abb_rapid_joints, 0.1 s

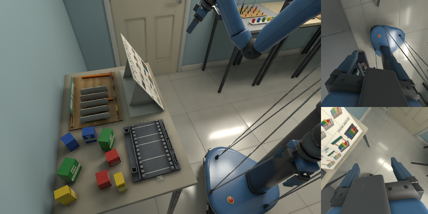R joints 32 18 120 1 -112 -13, 491 -470 328, 38 -22 -90, -34 -94 9, 94. L joints 6 -49 144 0 -96 -6, 150 223 153, 0 0 -100, 0 -100 0, 94. Torso joints 845. Base. Camera 580 514 762, 5 -65 -76, -99 -10 3
T_ROB_R: MoveAbsJ [32.2,17.9,120.5,1.1,-112.4,-13.0], vmax, fine, tool0;
T_ROB_R: g_MoveTo 94.0;
T_ROB_L: MoveAbsJ [5.9,-48.9,144.5,0.0,-95.5,-6.1], vmax, fine, tool0;
T_ROB_L: g_MoveTo 94.0;
Set_torso [845.0];
Set_base [0.0,0.0,0.0];

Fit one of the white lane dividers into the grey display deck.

T_ROB_R: MoveAbsJ [32.2,18.3,119.5,1.0,-112.0,-12.9], vmax, fine, tool0;
T_ROB_L: MoveAbsJ [4.5,-48.3,144.3,-0.1,-96.2,-4.7], vmax, fine, tool0;
Set_base [6.8,-5.8,1.6];
